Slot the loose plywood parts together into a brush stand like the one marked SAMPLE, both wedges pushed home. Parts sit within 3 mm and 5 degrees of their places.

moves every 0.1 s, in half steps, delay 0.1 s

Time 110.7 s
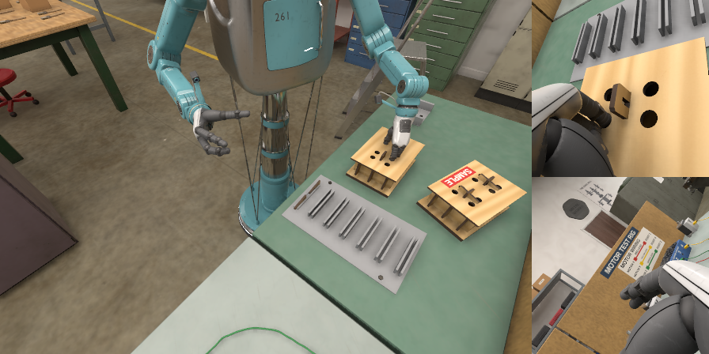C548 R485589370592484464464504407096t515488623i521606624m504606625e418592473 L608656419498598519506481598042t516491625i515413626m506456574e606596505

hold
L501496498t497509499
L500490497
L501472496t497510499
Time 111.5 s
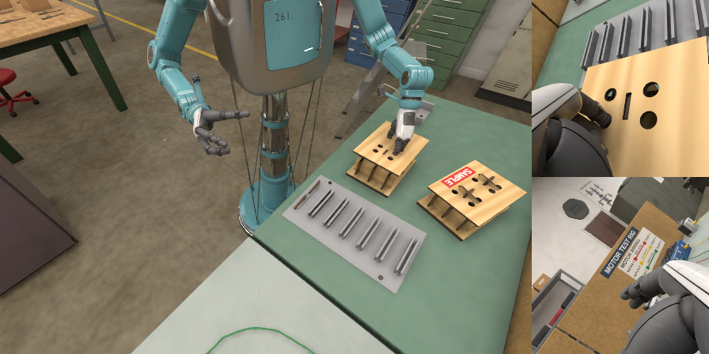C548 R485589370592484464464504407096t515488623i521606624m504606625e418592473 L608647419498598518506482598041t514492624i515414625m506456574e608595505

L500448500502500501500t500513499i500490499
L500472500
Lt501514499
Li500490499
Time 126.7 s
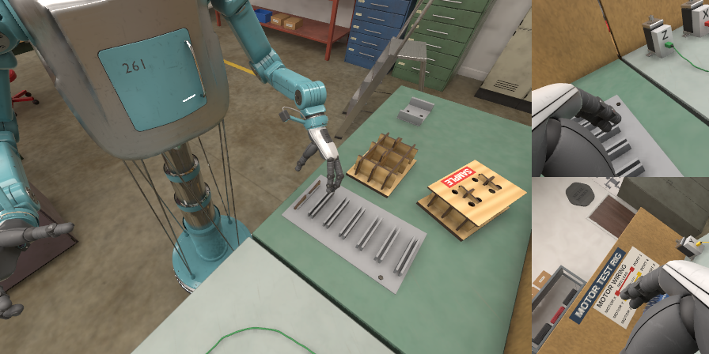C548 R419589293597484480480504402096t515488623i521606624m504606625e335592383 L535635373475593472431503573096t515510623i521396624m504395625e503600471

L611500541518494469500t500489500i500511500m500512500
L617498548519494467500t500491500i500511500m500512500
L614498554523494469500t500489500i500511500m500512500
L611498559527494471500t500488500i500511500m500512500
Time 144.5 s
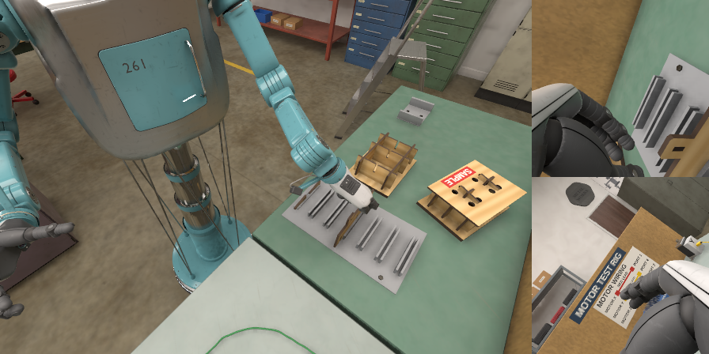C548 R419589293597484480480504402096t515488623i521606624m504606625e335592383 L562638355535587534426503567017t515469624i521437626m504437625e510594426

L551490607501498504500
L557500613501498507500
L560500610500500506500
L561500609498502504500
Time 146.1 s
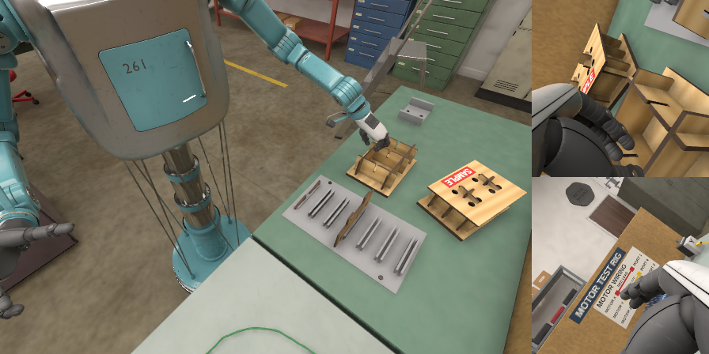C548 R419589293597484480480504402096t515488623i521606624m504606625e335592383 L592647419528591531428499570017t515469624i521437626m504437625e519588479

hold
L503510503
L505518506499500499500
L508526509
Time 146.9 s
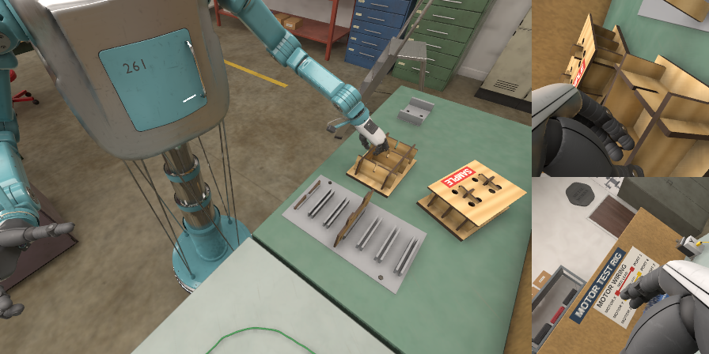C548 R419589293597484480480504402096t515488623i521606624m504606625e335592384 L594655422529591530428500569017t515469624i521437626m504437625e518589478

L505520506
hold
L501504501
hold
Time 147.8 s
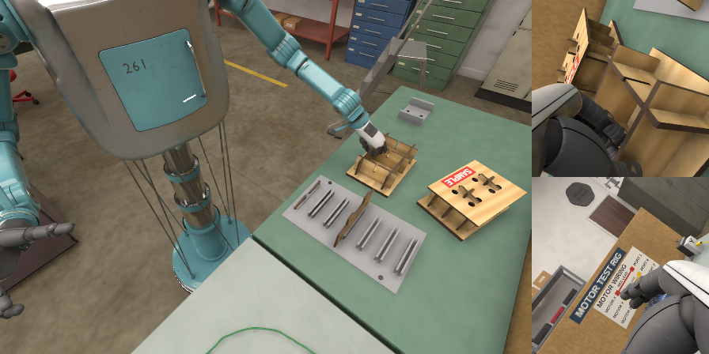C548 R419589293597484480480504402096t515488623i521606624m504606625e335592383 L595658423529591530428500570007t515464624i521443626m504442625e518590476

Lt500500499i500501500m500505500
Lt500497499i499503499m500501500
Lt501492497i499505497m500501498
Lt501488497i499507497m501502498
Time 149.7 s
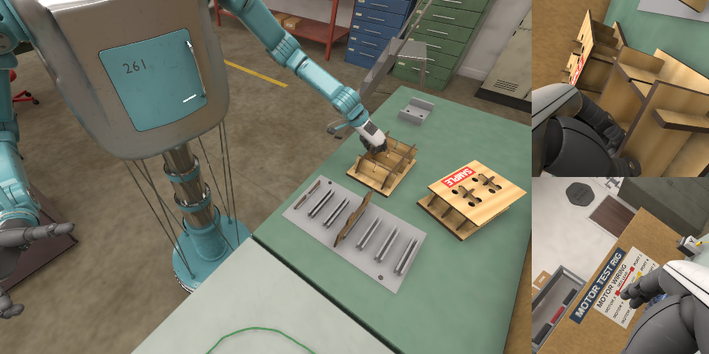C548 R419589293597484480480504402096t515488623i521606624m504606625e335592383 L595657423530591530428501570002t515462624i521446626m504445625e517590477

L500490500
L500490500
L500490500
L500490500
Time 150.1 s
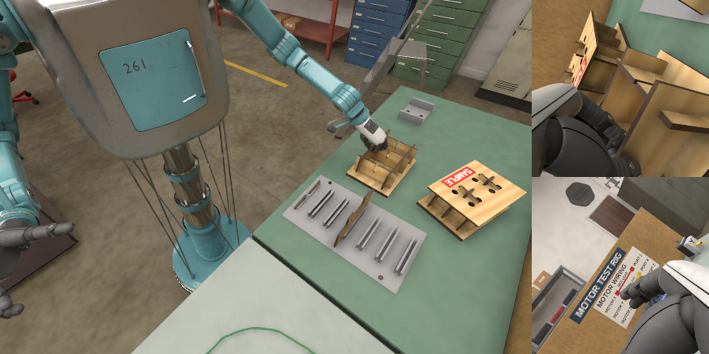C548 R419589293597484480480504402096t515488623i521606624m504606625e335592383 L595655423530591530428501570002t515462624i521446626m504445625e518589478

hold
hold
hold
L500494500
L500488500
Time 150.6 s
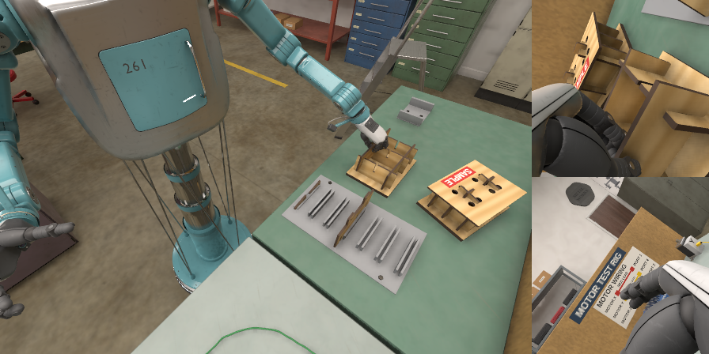C548 R419589293597484480480504402096t515488623i521606624m504606625e335592383 L595654423530591530428501570002t515462624i521446626m504445625e518589479

L500486500500500497500
L499484501
L497486500
L500486500
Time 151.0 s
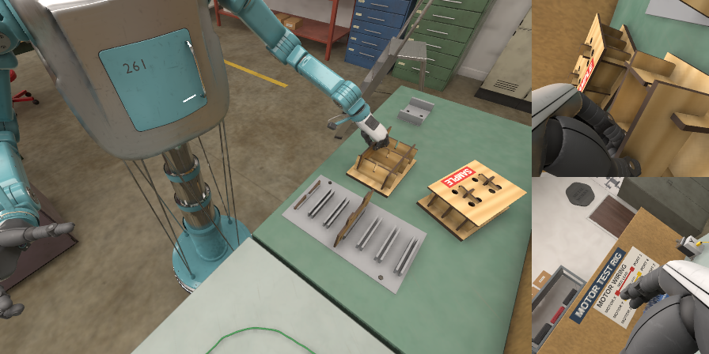C548 R419589293597484480480504402096t515488623i521606624m504606625e335592383 L595651424531590530428502570002t515462624i521446626m504445625e518588480

hold
hold
hold
L500494500
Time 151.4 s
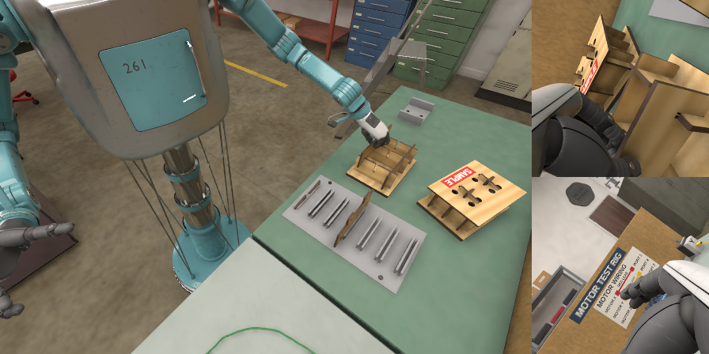C548 R419589293597484480480504402096t515488623i521606624m504606625e335592383 L595649424531590529428502570002t515462624i521446626m504445625e518587481

L500488500
L500484500
L500484497
L500486500
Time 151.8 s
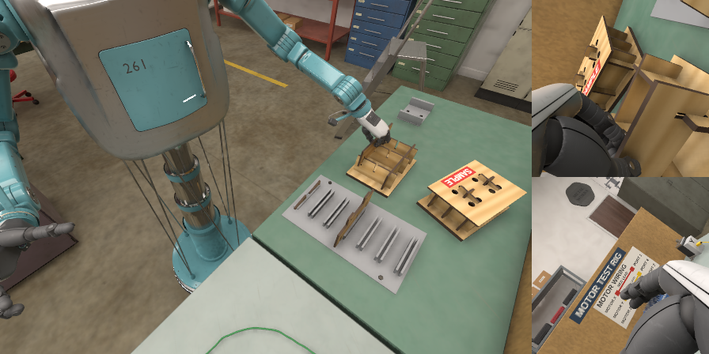C548 R419589293597484480480504402096t515488623i521606624m504606625e335592383 L595647424532590530428502570002t515462624i521446626m504445625e519587481

L500484500
L500484500
L500484500
L500484500
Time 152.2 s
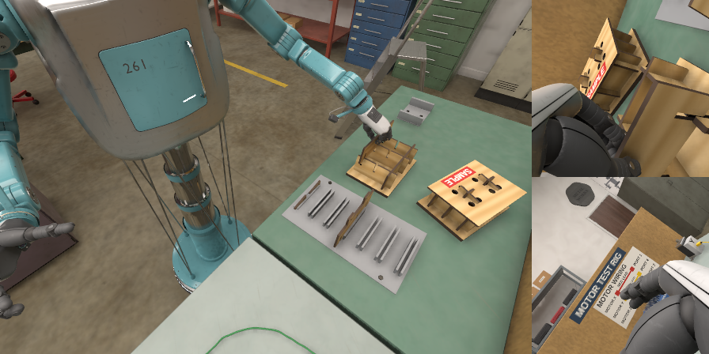C548 R419589293597484480480504402096t515488623i521606624m504606625e335592383 L595644423531590529428502570002t515462624i521446626m504445625e519586482

L500484500501500499500
L501484499i500508497m500502499
L500484497
L499484499
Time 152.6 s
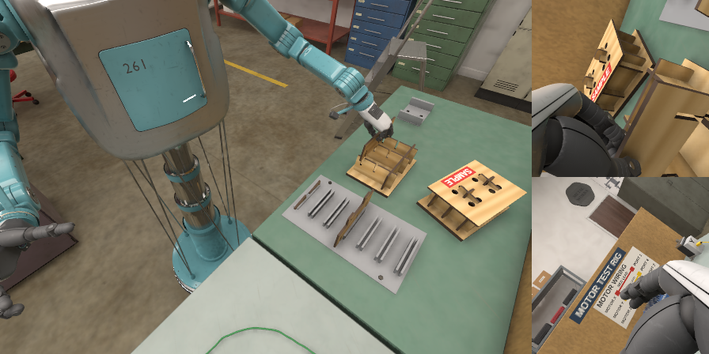C548 R419589293597484480480504402096t515488623i521606624m504606625e335592383 L595641423532590530428502570002t515462624i521446626m504445625e520584483

L500486500
hold
hold
hold
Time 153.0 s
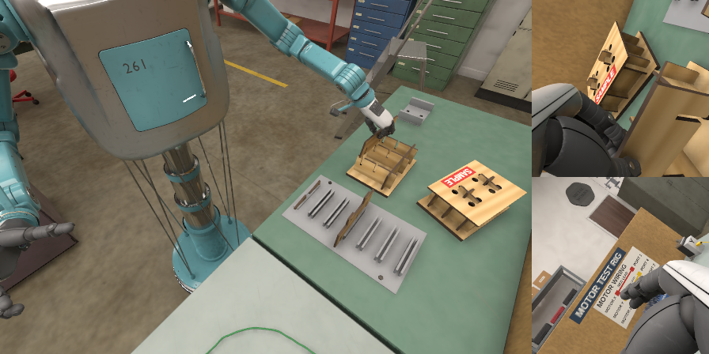C548 R419589293597484480480504402096t515488623i521606624m504606625e335592383 L595638423532590530428502570002t515462624i522446626m504444625e521584484

L500472500
L496444496
L482436473497496503500
L466444447494490505500e513502475
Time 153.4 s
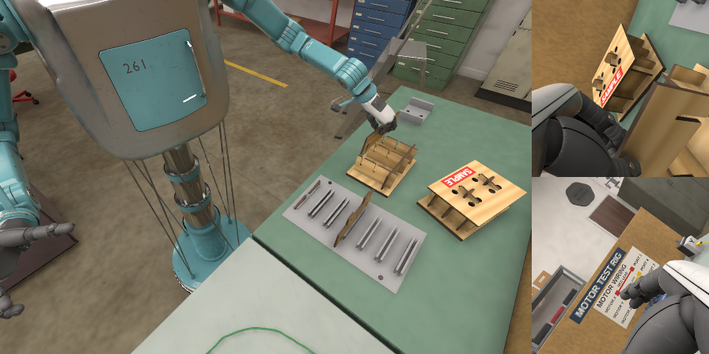C548 R419589293597484480480504402096t515488623i521606624m504606625e335592384 L595632423532590530428502570002t515462624i522446626m504444625e522582485

L447460422493486507500
L434478407491486505500
L422490403491488502500
L416492408492490497500
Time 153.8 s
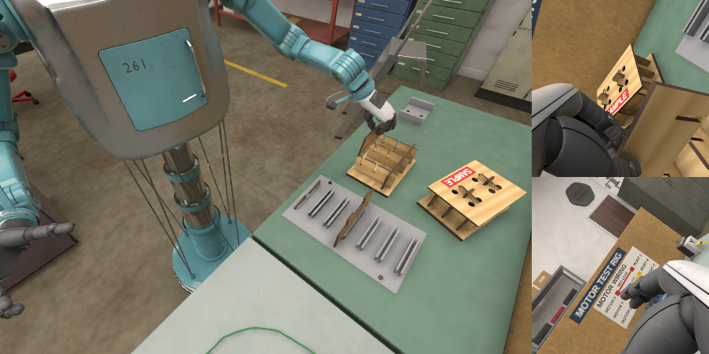C548 R419589293597484480480504402096t515488623i521606624m504606625e335592383 L584624408526592528422503563002t515462624i522446626m504444625e523586476

L409496415492492491500
L401502422494496487500
L394508431493500483500
L388512439493502477500
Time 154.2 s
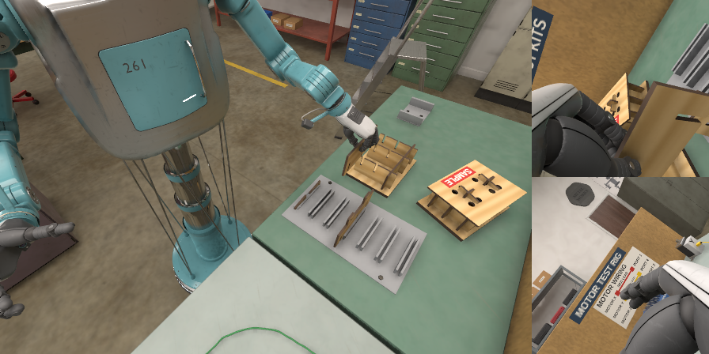C548 R419589293597484480480504402096t515488623i521606624m504606625e335592384 L566623389530592524419511558002t515462624i522446626m504444625e516595462

L386518449493506471500e442532477
L395528457493508471500e444526485
L434564473495506483500e456518496
L475596490499502493500e470510502
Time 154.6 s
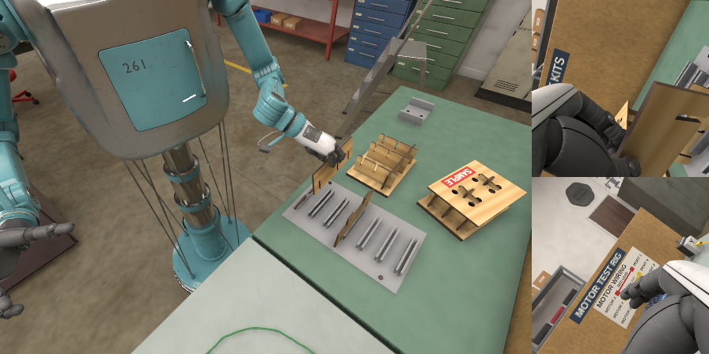C548 R419589293597484480480504402096t515488623i521606624m504606625e335592384 L543627378548586518425529560002t515462624i522446626m504444625e503603457

L497594500e483506502
L501572501
L500546500
L499528501
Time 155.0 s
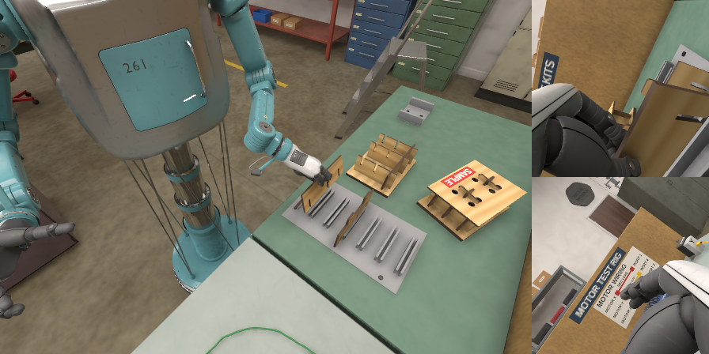C548 R419589293597484480480504402096t515488623i521606624m504606625e335592384 L540644376551584517427532560002t515462624i522446626m504444625e498604456

hold
hold
hold
L500500500
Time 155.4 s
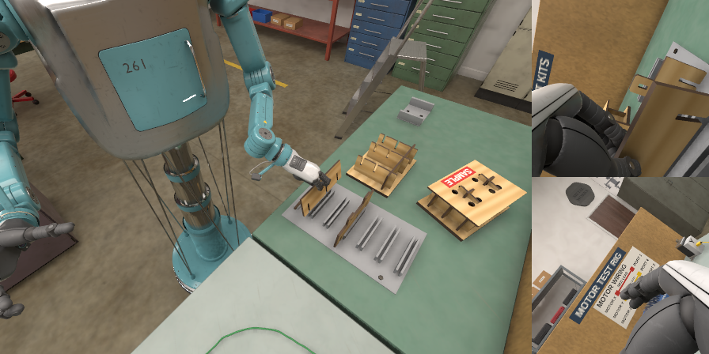C548 R419589293597484480480504402096t515488623i521606624m504606625e335592384 L540648377550585517427532560002t515462624i522446626m504444625e498605456

hold
L501504499
L501510499499500499500
L501518499
L500522500500500497500
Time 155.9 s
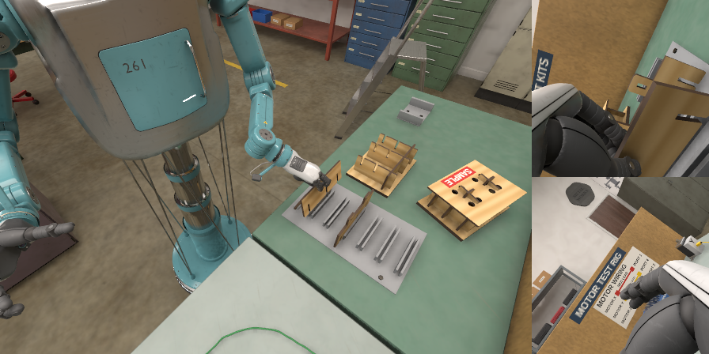C548 R419589293597484480480504402096t515488623i521606624m504606625e335592383 L540649376551585517427532560002t515462624i522446626m504444625e498605456

L499520499
L499514499499500499500
hold
hold
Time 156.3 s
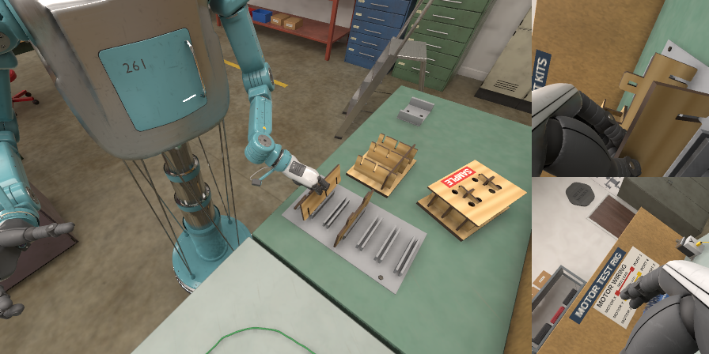C548 R419589293597484480480504402096t515488623i521606624m504606625e335592383 L540653376552584517427533560002t515462624i522446626m504444625e497605455

L500500500
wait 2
L500504500
L499508501
L499510501
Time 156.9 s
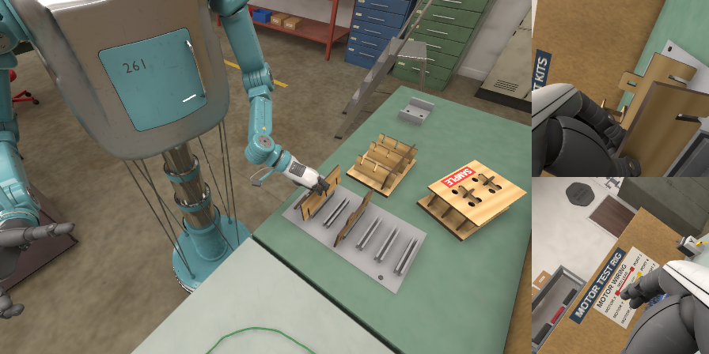C548 R419589293597484480480504402096t515488623i521606624m504606625e335592383 L540654376552584516427533560002t515462624i522446626m504444625e496605455

L499508501
L499506501
L497504503503500500500
L499502501504500502500
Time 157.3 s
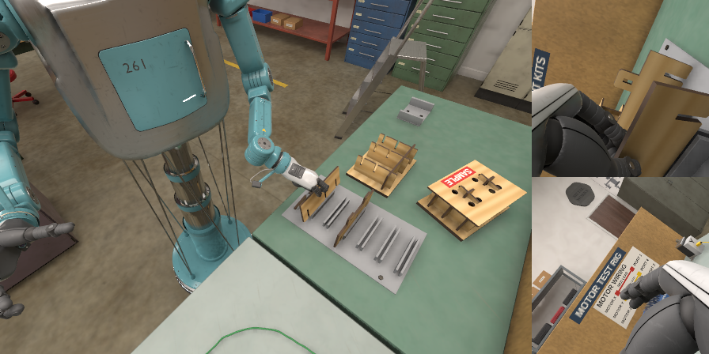C548 R419589293597484480480504402096t515488623i521606624m504606625e335592383 L540655376552584516427533560002t515462624i522446626m504444625e496605455

L500502500505500506500
L504500496509500510500t502491497
L509498492513500515500
L512498489516500518500
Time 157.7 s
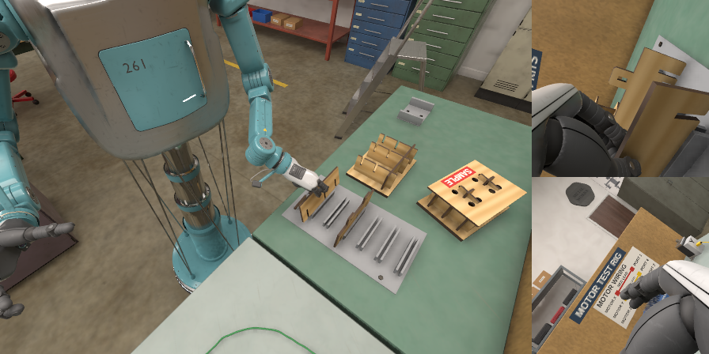C548 R419589293597484480480504402096t515488623i521606624m504606625e335592383 L540656377549585520426528561002t515462624i522446626m504444625e496605454

L510498491516500518500
L509500492512500513500
L507504493509500510500
L506506495508500509500
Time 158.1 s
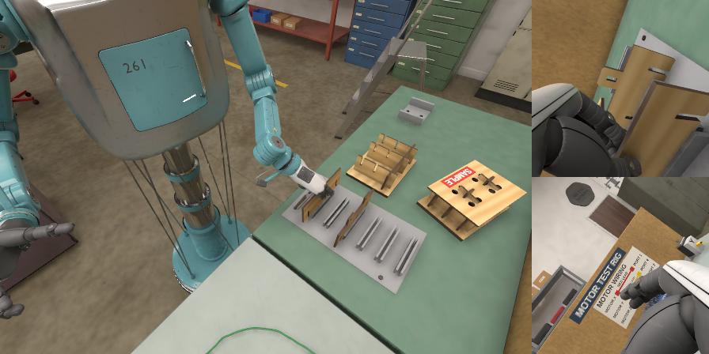C548 R419589293597484480480504402096t515488623i521606624m504606625e335592383 L542656375538588529424512563002t516462624i522446626m504444625e499604449

L504504496505500506500
L503502497503500503500
hold
L500500500
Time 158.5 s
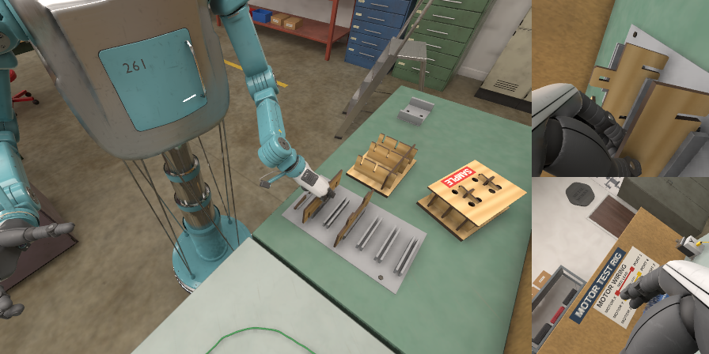C548 R419589293597484480480504402096t515488623i521606624m504606625e335592383 L542657374534588533423506564002t516462624i522446626m504444625e500604446

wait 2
L500504500
L500508500501500501500
L500510500
L501510499
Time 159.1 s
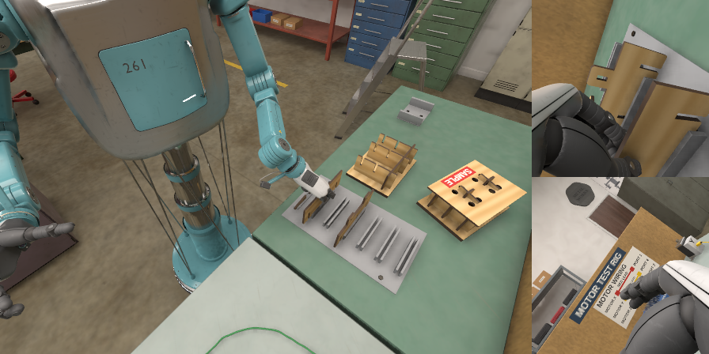C548 R419589293597484480480504402096t515488623i521606624m504606625e335592383 L542658374534588533423505564002t516462624i522446626m504444625e500604446

L501512499
L500510500501500501500t501493498i499505498m500502500
Lt500498500i500502500m500501500
Lt500501500i500499500m500499500
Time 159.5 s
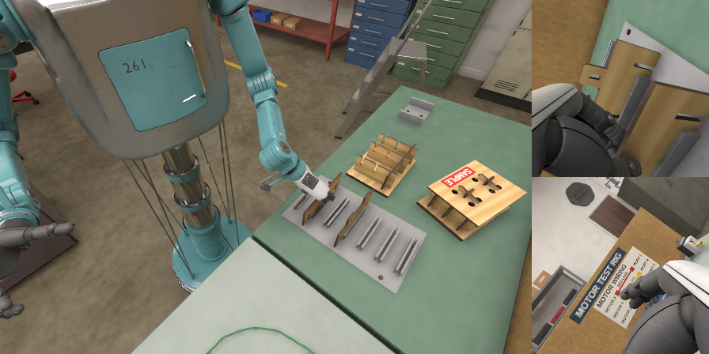C548 R419589293597484480480504402096t515488623i521606624m504606625e335592383 L543660374533588534423504564002t516462624i522446626m504444625e500604445

Lt500501500i500499500
Lt500502499i500498499m500498499
Lt500502500i500498500m500497500
Lt500505500i500493500m500494500
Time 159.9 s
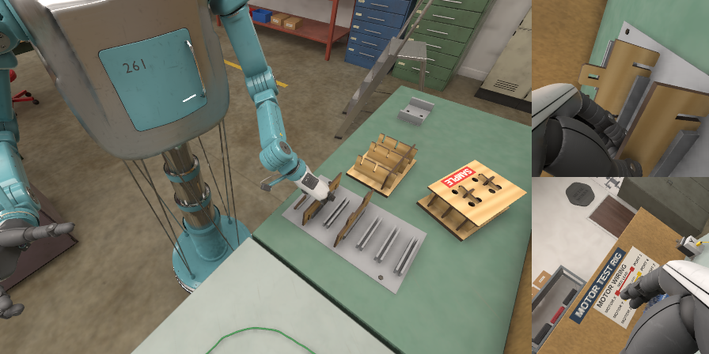C548 R419589293597484480480504402096t515488623i521606624m504606625e335592383 L543660374533588534423504564006t515464625i522444626m504443625e500604445

hold
hold
hold
hold
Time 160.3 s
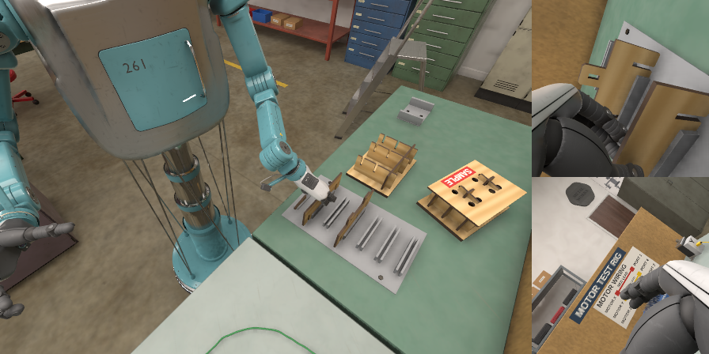C548 R419589293597484480480504402096t515488623i521606624m504606625e335592383 L543660374533588534423504564016t515469625i522438626m504437625e500604445

Li499500500
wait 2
L496492496
L493482493
L489464488e506498495
L487446485e509496492
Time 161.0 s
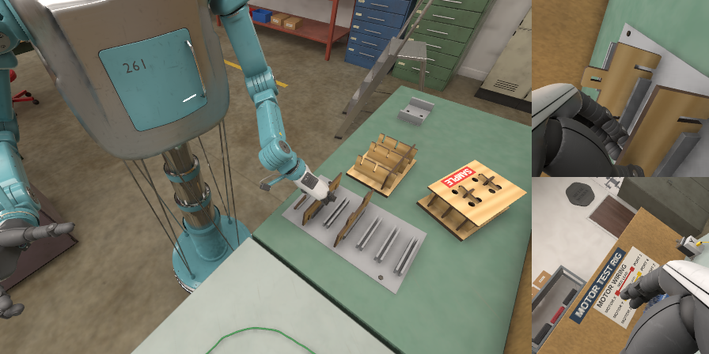C548 R419589293597484480480504402096t515488623i521606624m504606625e335592383 L542659374533588534423504564017t515469624i521437626m504437625e499604445

L491418490
L497400497
L501414501
L501442501
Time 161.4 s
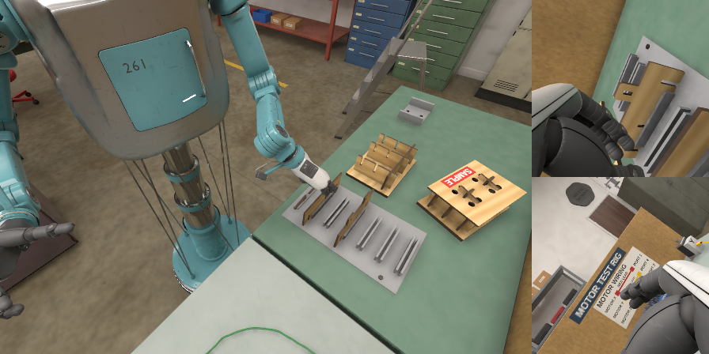C548 R419589293597484480480504402096t515488623i521606624m504606625e335592383 L540642371533588533423504564017t515469624i521437626m504437625e502603444

L500472500
hold
hold
hold
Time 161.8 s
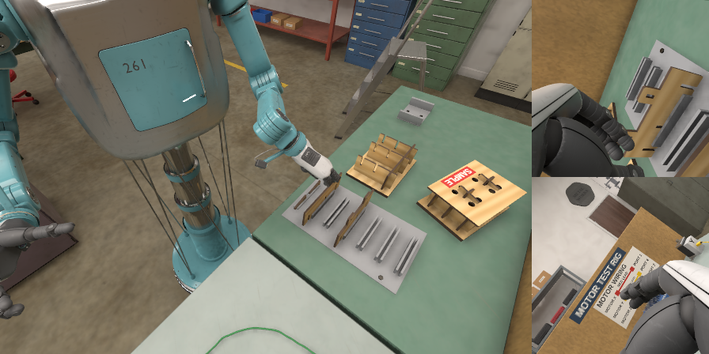C548 R419589293597484480480504402096t515488623i521606624m504606625e335592383 L540635372533588534423504564017t515469624i521437626m504437625e503602443

B501503503
B504513512
B508526524
B511538536
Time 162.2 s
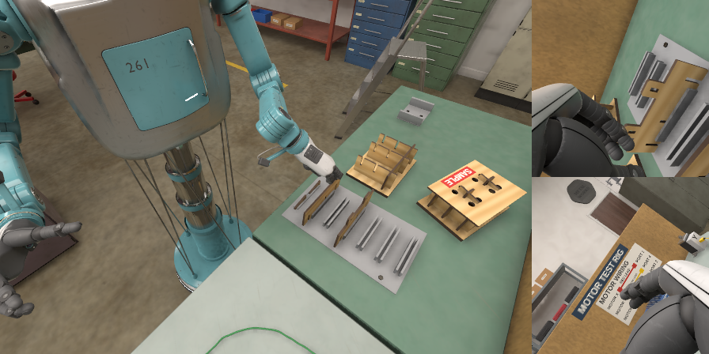C548 R424589294597484482483504402096t515488623i521606624m504606625e337592383 L544634375532588535422504562017t515469624i521437626m504437625e505602445

B514548546
B516555552
B516558554
B516557554
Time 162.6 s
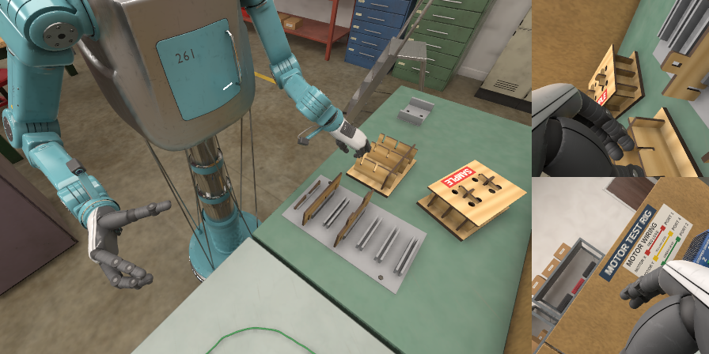C548 R464589305599484496497504400096t515488623i521606624m504606625e362592380 L570635402527588539414504550017t515469624i521437626m504437625e519602464

B515553551
B513546544
B510536535
B507524524
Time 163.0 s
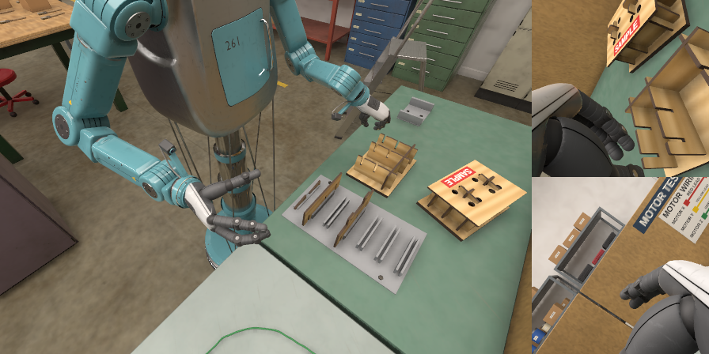C548 R502589322598484511511504401096t515488623i521606624m504606625e391592381 L593635434521588542407504537017t515469624i521437626m504437625e534602488

B504511511
hold
hold
hold
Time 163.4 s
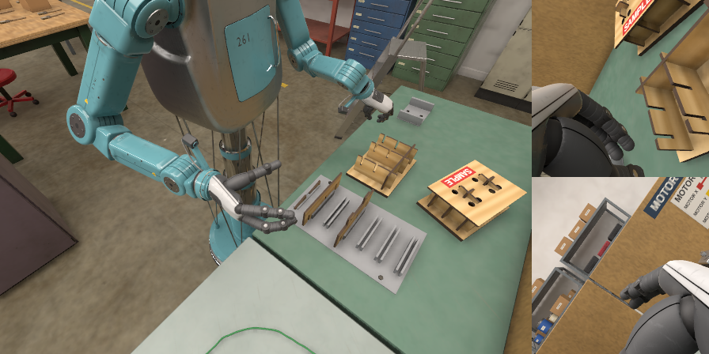C548 R509589325598484514514504401096t515488623i521606624m504606625e399592382 L596635440519588543406504534017t515469624i521437626m504437625e537602495

hold
hold
hold
hold
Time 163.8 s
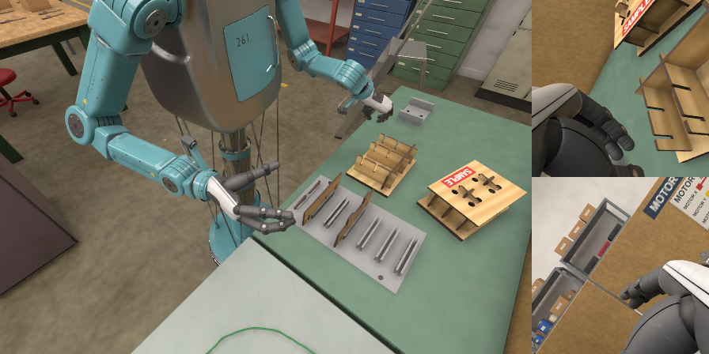C548 R508589325598484514514504401096t515488623i521606624m504606625e399592382 L596635440519588543406504534017t515469624i521437626m504437625e537602495

hold
hold
L504500477487506499500
L508498450469514497500
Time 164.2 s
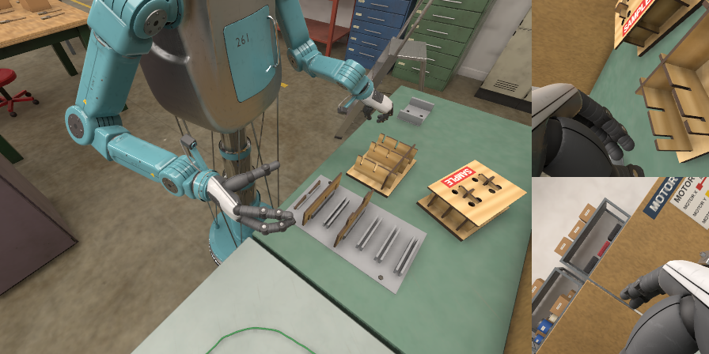C548 R508589325598484514514504401096t515488623i521606624m504606625e399592382 L596635440520588542406505534017t515469624i521437626m504437625e537602495

L510496427452520498500
L510498416442524499500
L507500420437526504500
L502502428435526511500
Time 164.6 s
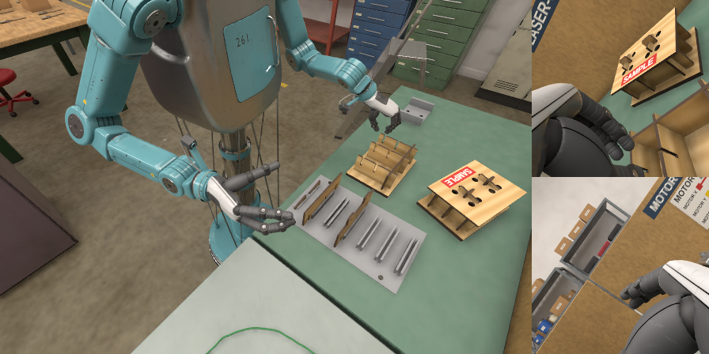C548 R508589325598484514514504401096t515488623i521606624m504606625e399592382 L598635425524596512411517543017t515469624i521437626m504437625e535603497

L490500442437528521500
L480500454440528528500e521486548
L465502466445528535500
L451504474451526543500
